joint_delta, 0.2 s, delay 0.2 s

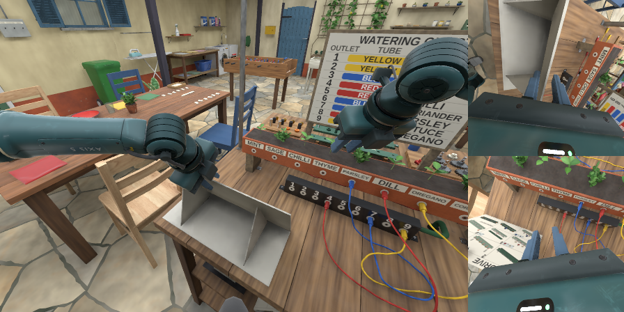R joints 137 58 -122 119 89 -71 59, 475 -254 350, 50 -1 -86, 0 -100 1, 25. L joints 103 37 -101 116 -106 64 -37, 474 59 247, 43 -26 -87, 73 -46 50, 25. Torso joints 484. Base. Head 0 35. Camera 117 0 578, 82 0 -58, 0 -100 0

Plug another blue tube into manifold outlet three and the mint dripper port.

L534528526533544530493500 B500500500
